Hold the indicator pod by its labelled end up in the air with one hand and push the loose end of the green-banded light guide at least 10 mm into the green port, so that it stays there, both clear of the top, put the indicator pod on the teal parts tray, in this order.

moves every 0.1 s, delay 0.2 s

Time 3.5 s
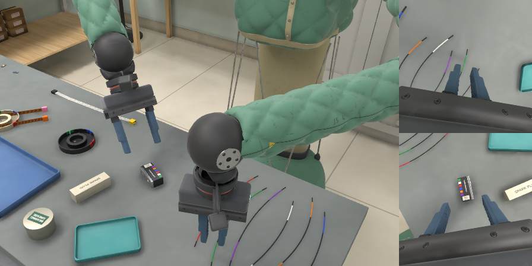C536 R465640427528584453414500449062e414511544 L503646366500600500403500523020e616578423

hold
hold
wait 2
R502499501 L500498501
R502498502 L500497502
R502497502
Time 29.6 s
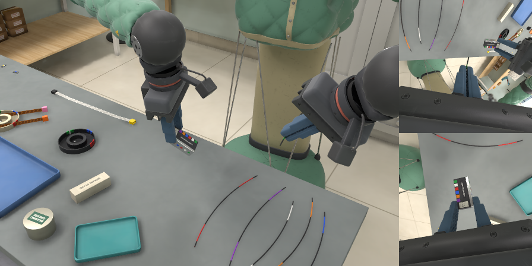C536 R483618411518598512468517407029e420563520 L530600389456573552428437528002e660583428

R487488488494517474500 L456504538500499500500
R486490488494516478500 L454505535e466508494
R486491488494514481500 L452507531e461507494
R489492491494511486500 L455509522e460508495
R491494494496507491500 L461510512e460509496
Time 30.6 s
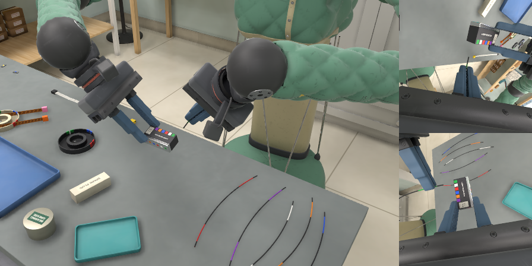C536 R474611402564576484448527419029e409580534 L492608409455573551427437527002e634588425

R500498502
hold
L500498501
hold
hold
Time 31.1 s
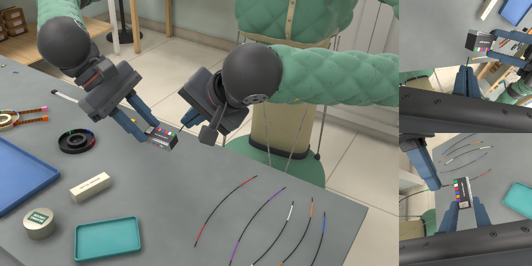C536 R474611402564576484449527418029e409580534 L491609408455573551427437526002e633588425

R501499501
L501499501
R501498501
hold
R501498501 L500498501
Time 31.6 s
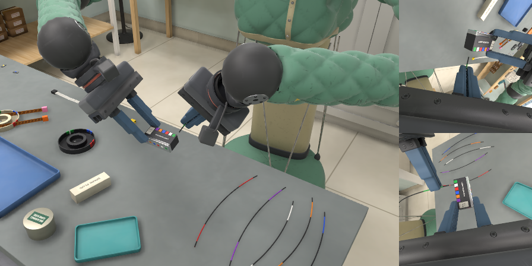C536 R474611402564576485449527418029e409581534 L491609408455573551427437526002e633588425

hold
hold
hold
hold
R500498501
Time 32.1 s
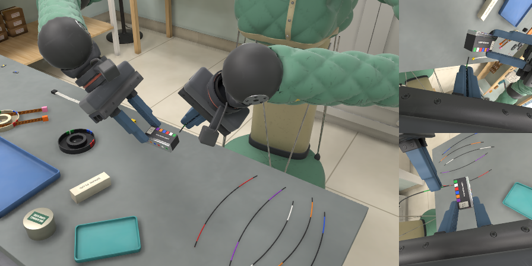C536 R474611402564576485449527418029e409581534 L491609408455573551427437526002e633588425

hold
hold
hold
hold
hold
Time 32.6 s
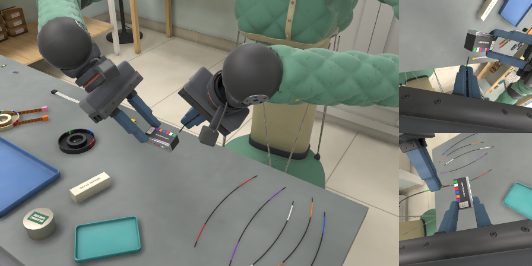C536 R474611402564576485449527418029e409580534 L491609408455573551427437526002e633588425

hold
L499498497499500501500
L497499494
L497499495499500501500
L498500497
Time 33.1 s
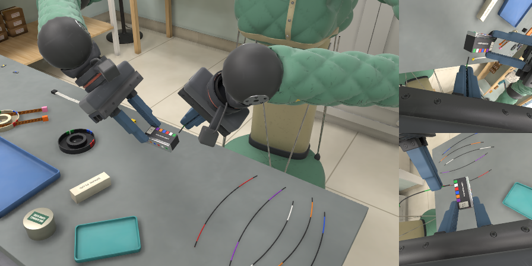C536 R474611402563576485449527418029e409580534 L490609406454573551428436527002e632588425

L499499498
L498499498
L498499497
L498500497
L498500498
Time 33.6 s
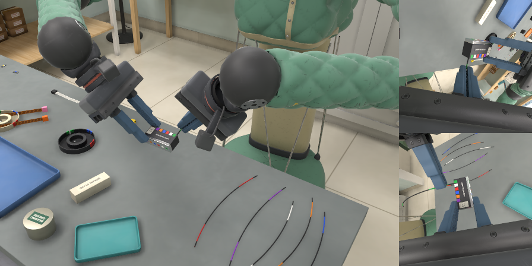C536 R474611402564576485449527418029e409580534 L489609404454573550428436527002e630588425

L498500498
hold
L499499500
hold
hold
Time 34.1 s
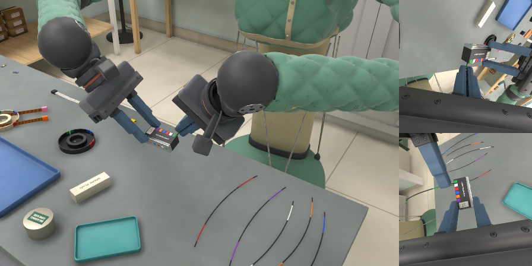C536 R474611402564576485448527418029e409580534 L488610403454573550428436527002e629588425

hold
hold
hold
hold
hold
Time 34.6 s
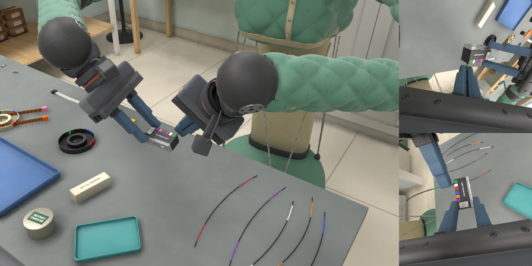C536 R474611402563576485449527418029e409580534 L488610403454573550428436527002e629588425

hold
hold
hold
hold
hold
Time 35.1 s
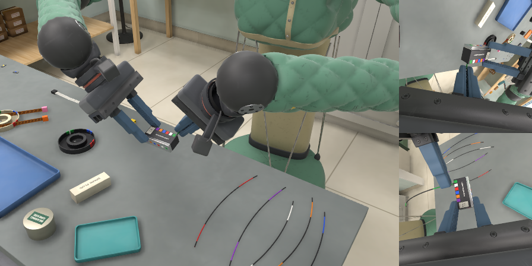C536 R474611402563576485449527418029e409580534 L488610403454573550428436527002e629588425

hold
hold
hold
hold
L500498501500500500519
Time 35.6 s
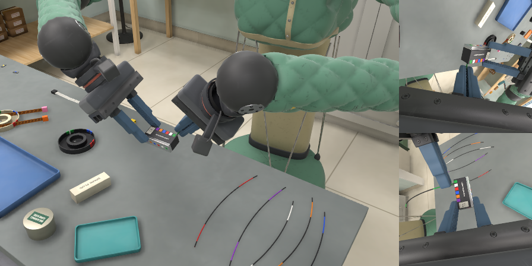C536 R474611402563576485449527418029e409580534 L488610403454573550428436527002e629588425

hold
hold
hold
hold
hold
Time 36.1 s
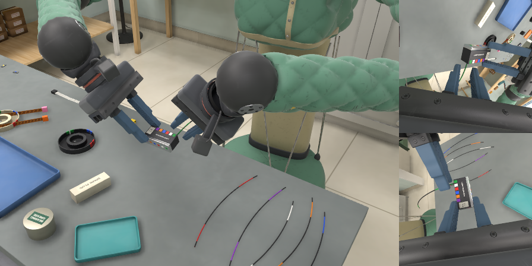C536 R474611402564576485449527418029e409580534 L488610403454573550428436527021e629588425

hold
hold
hold
hold
hold
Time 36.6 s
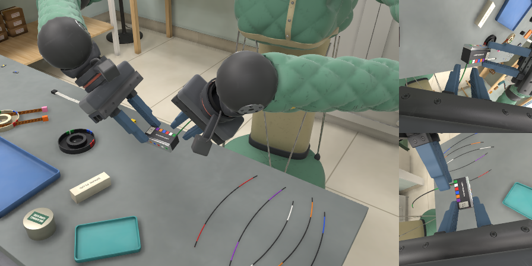C536 R474611402564576485449527418029e409580534 L488610403454573550428436527021e629588425

hold
hold
hold
hold
hold
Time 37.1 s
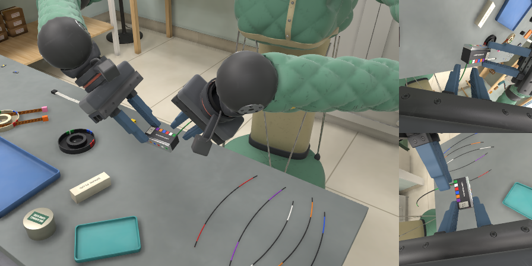C536 R474611402564576485449527418029e409580534 L488610403454573550428436527021e629588425

hold
hold
hold
hold
hold
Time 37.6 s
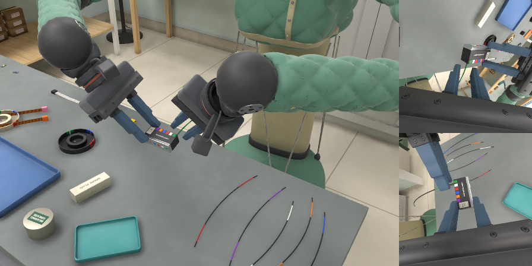C536 R474611402564576485449527418029e409580534 L488610403454573550428436527021e629588425

hold
hold
hold
hold
L505493498e495496499
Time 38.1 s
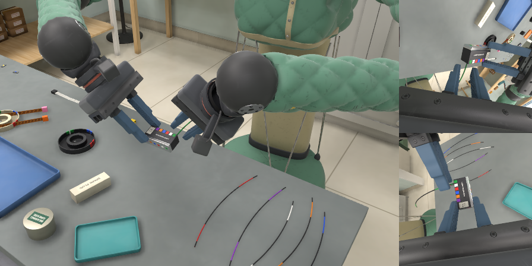C536 R474611402564576485449527418029e409580534 L488610403454573550428436527021e629588425

L511486495
L520475490
R499498500 L528469487
R493498494505501497500 L533469485
R486498486510502494500 L535473486e513488499
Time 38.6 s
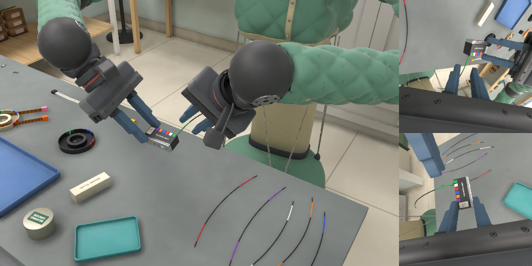C536 R474611402564576485449527418029e409581534 L495601399454573550428436527021e634584424

R480500480516502491500 L532480487
R475502477519502489500 L527485490
R472509476513503492500 L515494496
R470517475507504497500 L506496500
R472529478502504500500e539504465
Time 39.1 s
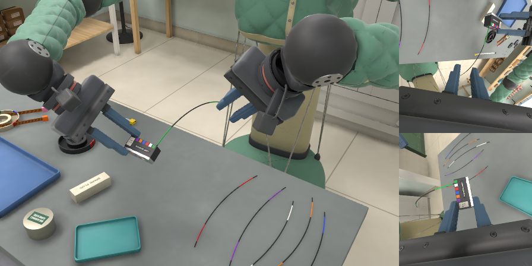C536 R463613391574567500452553430029e422581520 L510593392454573550428436527021e644580424

R478539482499503502500e538508469 L499498503499501500500
R483546486495502505500e532514477
R488545487490501509500e523516485
R489538487487501511500e516514490 L500498501
R490530487486501511500e512511493
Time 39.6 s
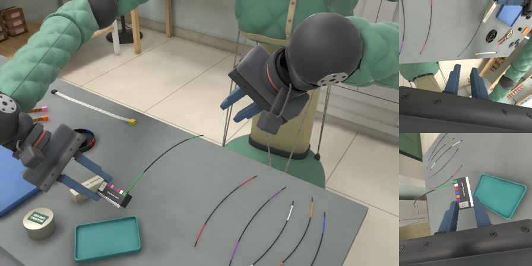C536 R452633381571571494446548430029e432586511 L510593392454573550428436528021e644580424

R493520492488500509500
R497512497491500506500
R499505500495500504500
hold
hold
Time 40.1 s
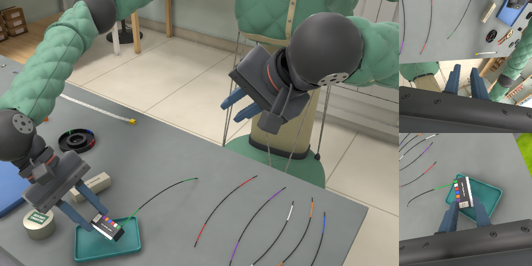C536 R449644377560577481441527424029e429589515 L510593392454573550428436528021e644580425

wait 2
R499498502
R498498503 L499498502
L498498502
R499498502
hold
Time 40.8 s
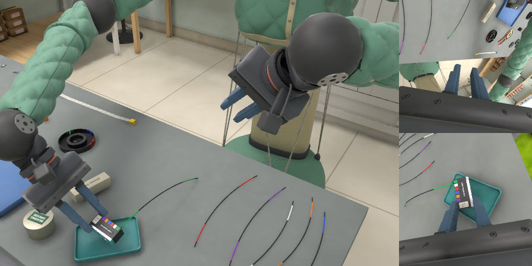C536 R449644377560578481441527424029e428589515 L510593392454573550428436528021e644580424

hold
R500500501497494502500 L500498502
R500503501493487504500
R501506501491483505500
R500508501490483505500
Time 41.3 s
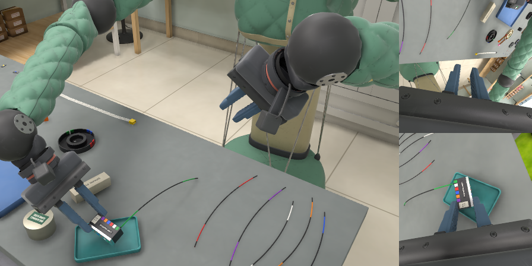C536 R449645377560578482445523420029e430589513 L510592393454573550428436528021e644580424

R500507500489486505500
R500506500490490504505
R499504501492495503500
R500502501495498502500
hold
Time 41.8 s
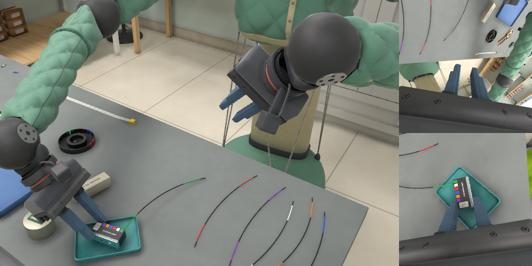C536 R449649376557580483465505406029e431591513 L510593393455573550428436528021e644580424

R500499501499500500500
hold
hold
hold
hold
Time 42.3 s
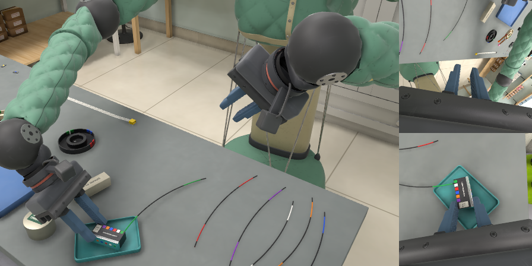C536 R449649376557580480466501406029e431592514 L510593393454573550428436528021e644580424

R501496502499500501500 L493507499498499501500
R501493503498500502500 L484517495496499502500
R501488503497500503500 L475528492493498503500e478512499
R501485504496500504500 L470533489491498505500e477515500
R502482504495500504500e497492500 L467536489489497507500e477520501
R502482504495500505500 L466538489487497509500e478524502
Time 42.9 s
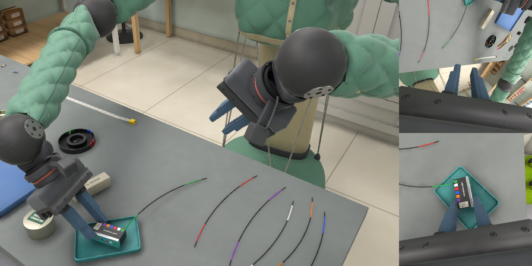C536 R449647376554581478466497406029e427590517 L502601390451575544430436531021e639584424

R502482504495500504500 L465538490487496509500e478525503
R503485504496500503500 L465537490488496509500e477525504
R501490504497500503500 L465536491489496509500e475526504
R501492502498500502500 L464536493490496509500e475528506
R500495502499500501500 L468532496492497508500e474524505
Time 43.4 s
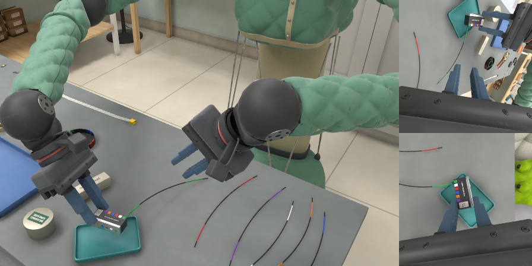C536 R450639377548583471466487407029e421585521 L485621384438574526438433541021e631595426

L473526498494498506500e475522506
L480518500e476516505
L484515502498499501500
L489509502
L494506502
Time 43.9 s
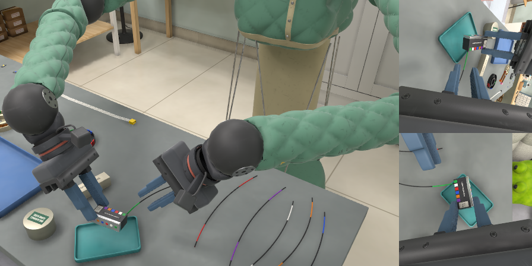C536 R450638378547583470466485407029e420584522 L470636382430569517443432546021e623603428

L497501502
hold
hold
hold
hold
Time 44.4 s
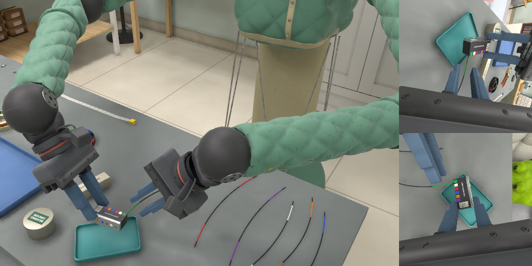C536 R450638378547583470466485407029e420585522 L468639382430569516443432546021e621604428

hold
R501498501 L501498500
L502498500
R501498501
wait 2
L502497508497501495500
L505496514493501488500
L508495520488502481500
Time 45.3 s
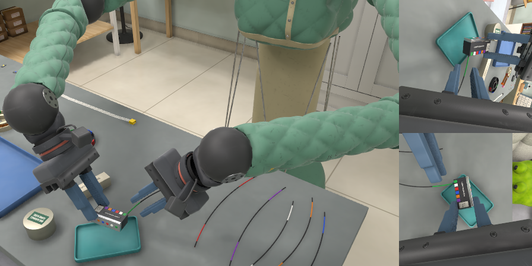C536 R451638377547583470466485407029e420585522 L468639382430570516443432546021e622603428

L510498523485502475500e480461491
L509502524485502474500
L507505522486501476500
L503511515491501485500
L499513506
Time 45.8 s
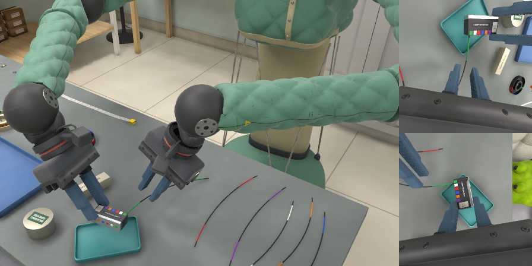C536 R451638378547583470466485407029e420585522 L472639393461592499426469560021e616585424

L498513502500500499500
R501498500 L498508501500500500497
hold
L500500501
R501498502 L501498501500500500497
